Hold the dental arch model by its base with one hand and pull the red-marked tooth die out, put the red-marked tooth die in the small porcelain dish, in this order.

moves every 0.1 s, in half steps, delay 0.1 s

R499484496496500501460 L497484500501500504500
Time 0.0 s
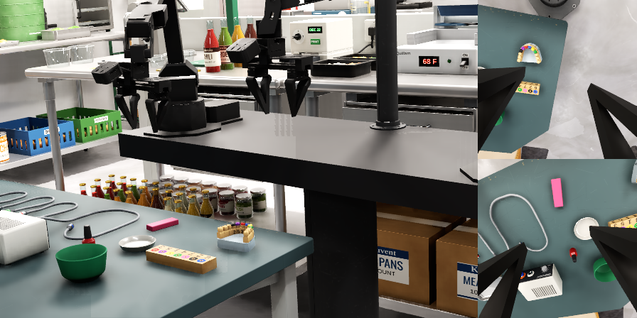C513 R443577659500600501573501431066 L515567619502600500572499431066

R503484495494496499460 L493492495499500506500
R511486491492490499460 L487504484495502507500
R521496485489478499489 L475518466489504512500
R535512477485464497500 L463536445481508518500
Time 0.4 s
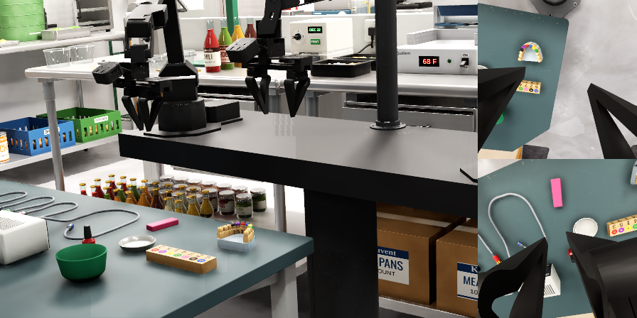C513 R444578659500600501575500433019 L514567618500600499572499430066

R547524469481452495500 L448550426476512527500
R557532462478442495500 L434560412471516534500
R563538460475436495500 L426564405467524539500
R567538459474432493500 L425566404464534542500
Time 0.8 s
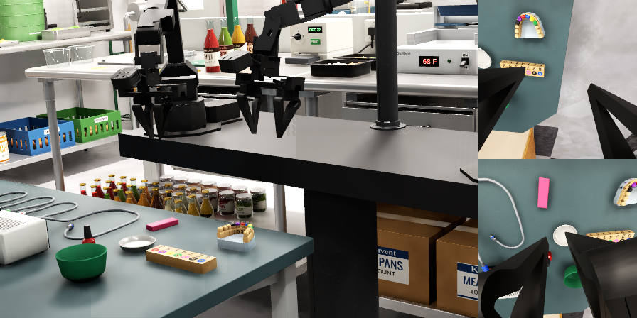C513 R450582654504600492590493457019 L506576607486598486567499426066

R571536458471432493500 L427564413463544543500
R571534458471434493500 L432562426463554543500
R569532455471434493500 L443560448467562542500
R568528453471434493500 L457560473473570540500
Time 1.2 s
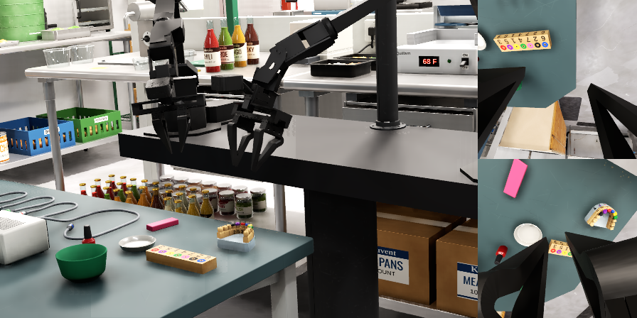C513 R461589648513597481599487497019 L495587594460588474548496412066

R559524455474440493500 L473554496481568534500
R551516458477452493500 L489544514487560526500
R544506459479460494500 L499536524494552518500
R541502462479466494500 L503528526497542515500
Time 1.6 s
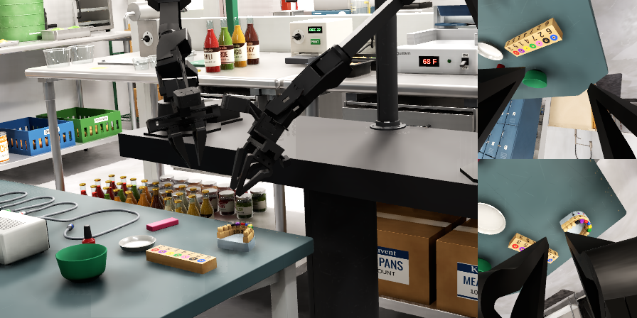C513 R469595644522595476594485530019 L491596592440578482518492402066

R533496468483474495500 L501516517499528511500
L499504506
hold
hold
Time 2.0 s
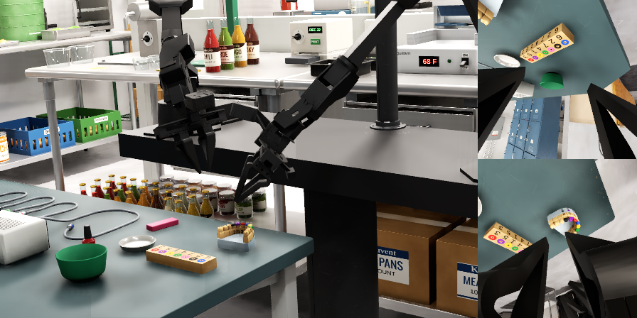C513 R474597640529592474588486546019 L491601596433574493500491400066

R507488484492494499500 L502490506501504504500
R515494480487486497500 L510492515503512507500
R527502476483474495500 L524506532506522511500
R539512471482462494500 L540522553509534511500
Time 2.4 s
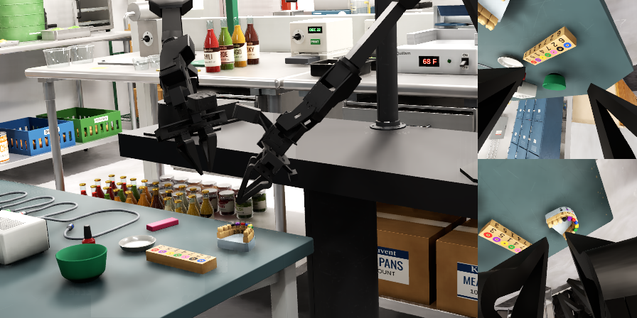C513 R475598639530591473585486550019 L493602597432573495497491400066

R549518465478452492500 L550534575510546512500
R555524460475444492500 L554542582511552514500
R558530463474442490500 L546550579514554514500
R556534468477444490500 L536550566516550513500
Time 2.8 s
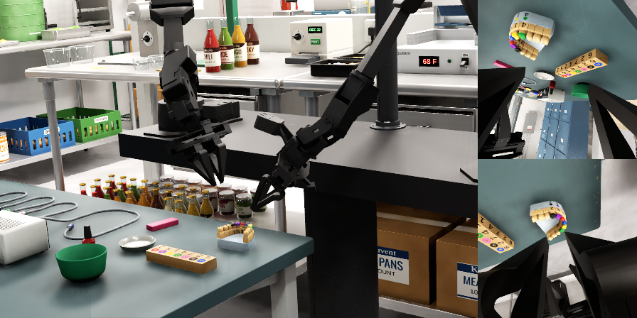C513 R482603636540588474567491574019 L500608608429569517473496404066

R547534472480454491500 L516546546514544514500
R537530475482462491500 L503538529511538514500
R526520479487472493500 L488526517509530514500
R519510482489482493500 L476510509507522512500
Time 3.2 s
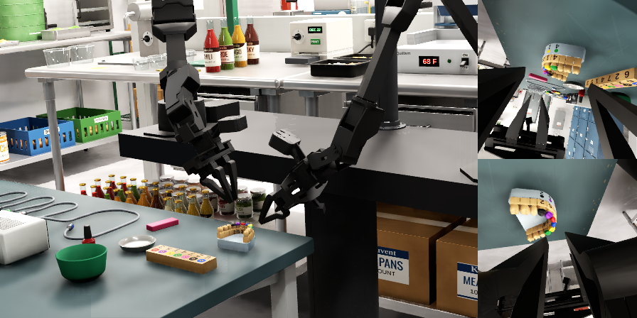C513 R489611633550584478544497590019 L505617616433563539451501413066

R511498486493490495500 L477500503
hold
hold
hold
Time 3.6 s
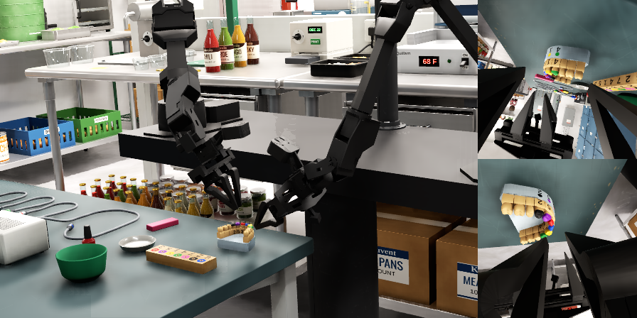C513 R490614632553582480538498592019 L503619617434560545445501417066

R503486487494500499500 L483494498498500504500
R503490485 L477500500497498503500
R505494481493502498500 L468512502496498501500
R508496478 L461522506494498499500
R508496475 L452528513494498499500
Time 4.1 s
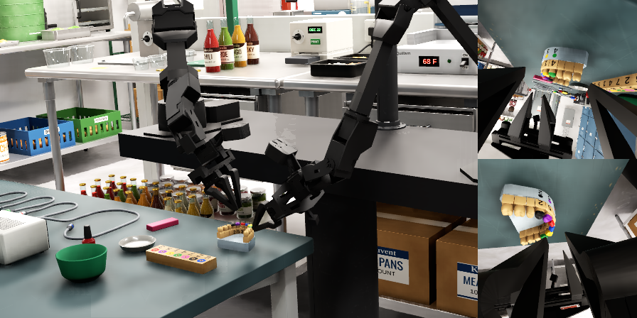C513 R490615632553582480538498592019 L502621617434561544445501417066

R508494475 L444526520
R508494478493500498500 L437520528
R508492481 L438512532
R507494484 L447504527
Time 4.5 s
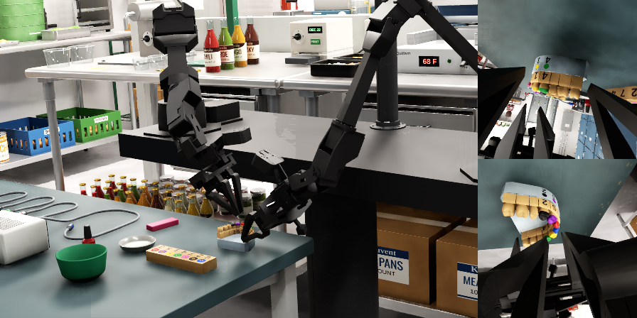C513 R491616630554582479539498592019 L495627620435564542446500416066

R507496484 L460498520
R509496485 L470494511
R510494487 L477492506
hold
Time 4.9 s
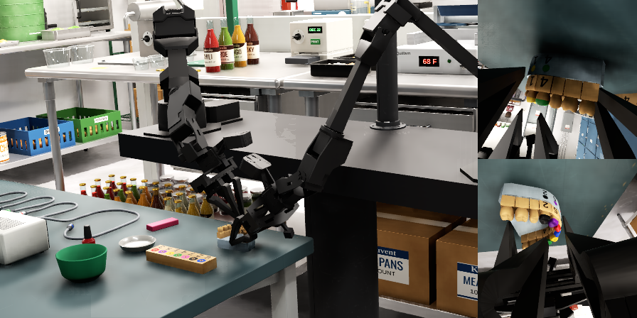C513 R491618630554582479538499592019 L490629623435564542446500416066

hold
hold
L487488503500500503480
hold
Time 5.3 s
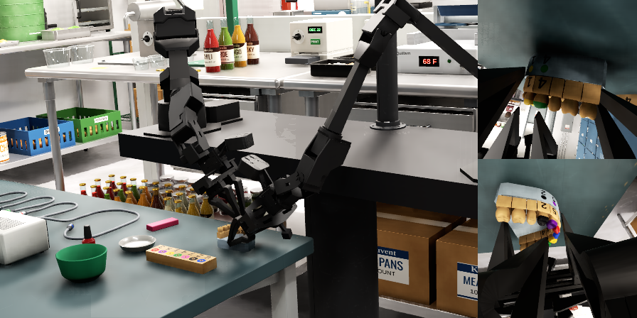C513 R492619630554582479538499592019 L489630624435564542446500416066

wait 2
L491490502
L503504500502500499500
L516516500501500494500
L518518501
hold
L518520501
L518520501501500492500
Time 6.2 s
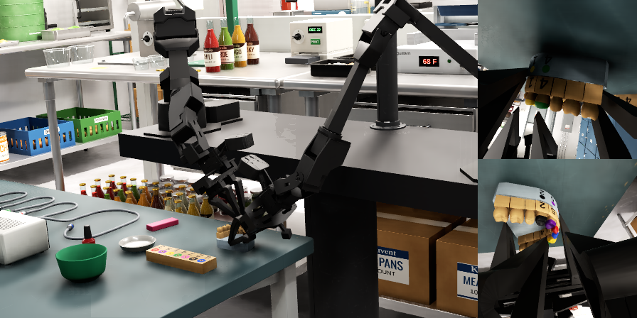C513 R492619630554582479538499592019 L489630624435564542446500416060

hold
hold
R504488486496502498500
R506494485
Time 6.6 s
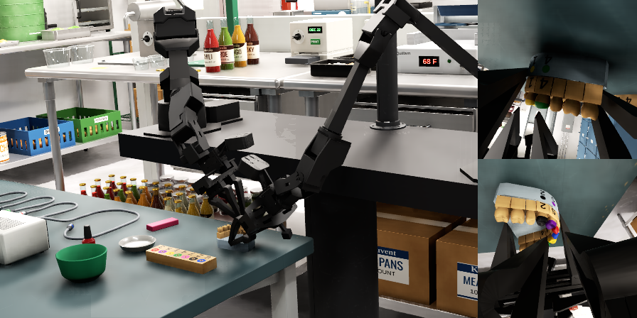C513 R492619630554582479538499592019 L490630624435564542445500416060

R506500485
R506500485
R506496485496500498500
R506492485
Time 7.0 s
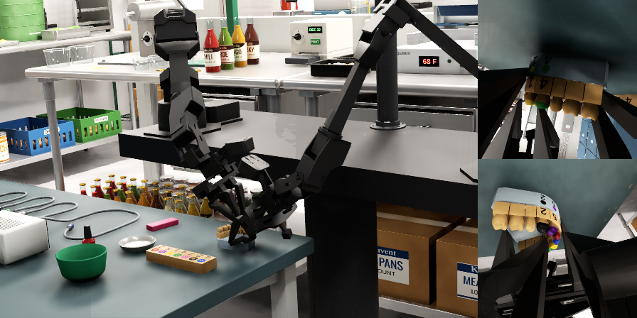C513 R492621629554582479539498592019 L490630624436564542445500416060

hold
hold
hold
R506482488496500498481
hold
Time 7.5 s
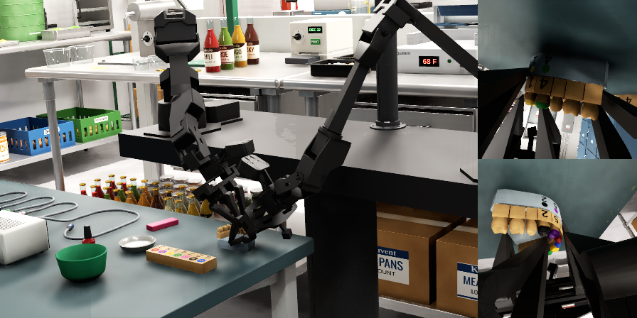C513 R492622629554581479539498592019 L490630624436564542445500416060

hold
R503484487
R504478486494500499500
R504452479489500499500
R506422472483502498500
R506412467480502498500
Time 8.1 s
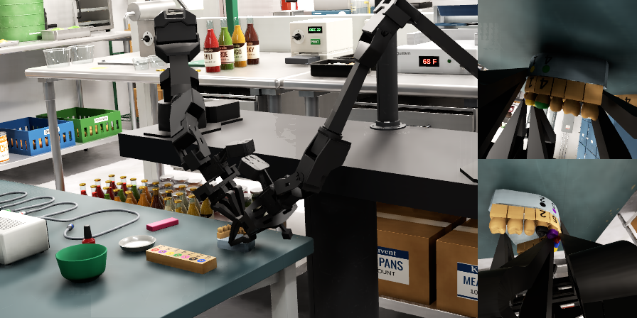C513 R493622629554581479539498592008 L490630623436564542445500416060

R507404464
R507404464
R506406467482500497500
R504416473485500497500
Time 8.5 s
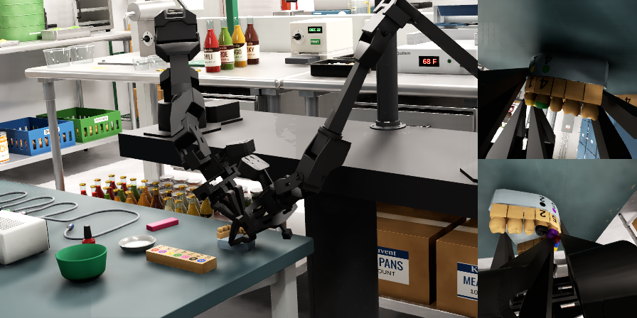C513 R493622629554582478539498592008 L490630623436564542445500416060

R502424480487498497500
R502428480
R502434480489500499500
hold
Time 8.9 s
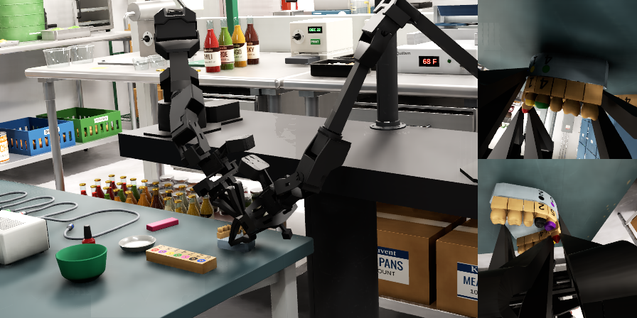C513 R493620629554581479539498592008 L490630623436564542445500416060

hold
R505444483
R506436485490500498500
R506430488
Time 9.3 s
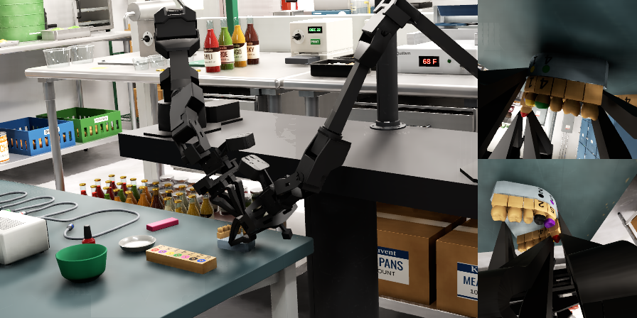C513 R493619629554581478539499592008 L490630623436564542445500416060

R502428490493500498500
R502424490
R501422492494500499500 L514516501501500494500
R501422489 L502498499500500500500
